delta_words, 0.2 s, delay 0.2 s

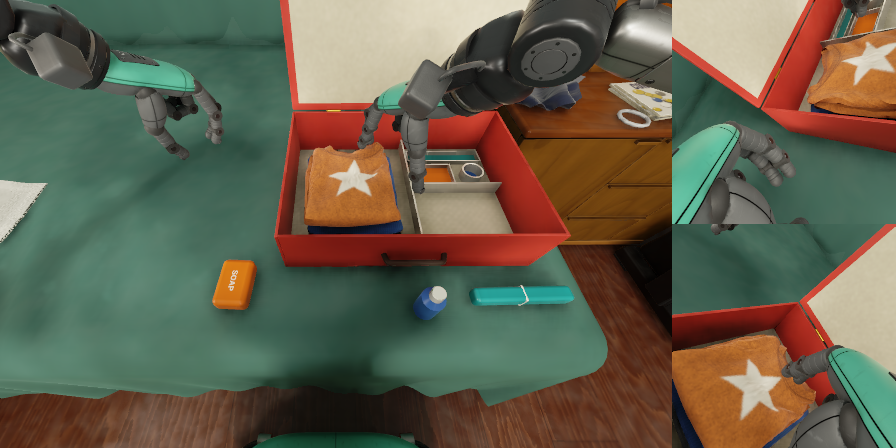R 79 263 288, -1 100 0, -56 -1 83, 96, tips 15 -11 123, 23 103 125, 7 106 125, -10 40 66, -21 39 59. L -212 261 326, 0 100 1, -65 0 -76, 37, tips 15 -21 124, 24 -72 125, 6 -73 125, -10 -40 66, -21 -39 60. Base. Head 0 27. Camera 436, 0 83 56, 100 0 0

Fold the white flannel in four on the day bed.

R left 1 tipaway 0t500500500i500502500m500500500r500500500l501500500 L left 1 tipaway 0 close 1t500500500i500499500m500500500r500500499l500500500 B495599499
